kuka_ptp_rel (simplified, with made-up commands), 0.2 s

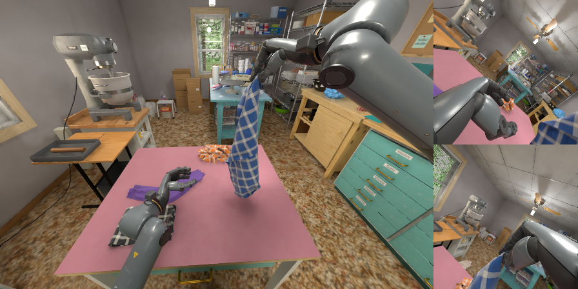R joints 65 73 -24 122 69 -60 49, 582 -112 652, 45 38 -81, 78 28 56, 0, tips 15 42 123, 24 51 125, 6 54 126, -13 47 121. L joints -15 13 -20 131 11 -30 83, 535 105 306, 50 -86 -15, -86 -50 2, 45, tips 17 -16 123, 26 -77 125, 6 -77 125, -15 -78 121. Torso joints 640. Base. Head 0 34. Camera 139 0 729, 82 0 -57, 0 -100 0

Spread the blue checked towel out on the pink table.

R: PTP_REL {A1 -1.86, A2 0.18, A3 2.71, A4 -1.04, A5 6.45, A6 2.49, A7 -6.68}
L: GRIP(45.0)
